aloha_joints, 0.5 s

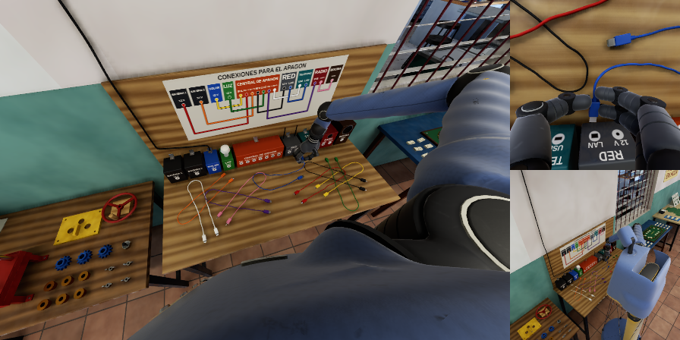R joints 85 66 -119 98 -53 -4 37, 655 -544 48, 5 7 -100, 13 99 8, 6, tips 0 -17 158, 15 9 160, -15 16 160. Torso joints 878. Base. Head -20 54. Camera 124 -35 883, 55 -20 -81, -34 -94 0
[1.482, 1.160, -2.071, 1.703, -0.919, -0.075, 0.649, 0.04, 0.000, -0.017, 0.158, 0.015, 0.009, 0.160, -0.015, 0.016, 0.160, 0.878, 0.000, 0.000, 0.000, -0.349, 0.944]

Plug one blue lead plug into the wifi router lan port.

[1.464, 1.131, -2.070, 1.646, -0.889, -0.043, 0.544, 0.00, 0.000, -0.009, 0.154, 0.015, 0.001, 0.156, -0.015, 0.008, 0.157, 0.878, 0.000, 0.000, 0.000, -0.349, 0.943]
